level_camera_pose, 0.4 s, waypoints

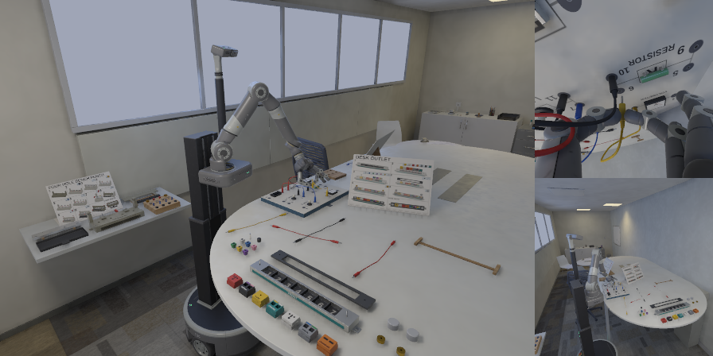R 257 723 1817, 40 81 -43, 89 -21 41, 4, tips 0 -16 159, 30 94 176, 0 11 161, -30 95 177. Base. Camera 798, -1 35 94, 100 2 0
R564681704540581457589479541004t500500500i500500500m500500500r500500500 B500500500

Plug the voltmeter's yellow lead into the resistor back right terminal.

R564684704540581457589479541000t500509494i500499500m500488493
